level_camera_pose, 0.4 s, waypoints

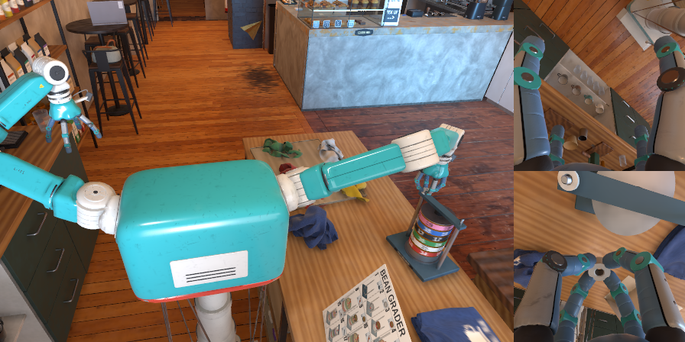R 606 740 921, -1 100 0, -20 0 -98, 14, tips 0 -14 121, 14 0 121, 0 14 121, -14 0 121. L -564 550 923, 0 100 0, 98 0 20, 126, tips 0 73 123, 73 0 123, 0 -73 123, -73 0 123. Base. Camera 1073, 1 59 81, 100 -2 0
R651685480499600500480500402014t500500500i500500500m500500500r500500500 L359638481500600500598500520126t500500500i500500500m500500500r500500500 B500500500

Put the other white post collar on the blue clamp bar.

R674686455499600500456500410000t500526481i467500473m500464469r535500470
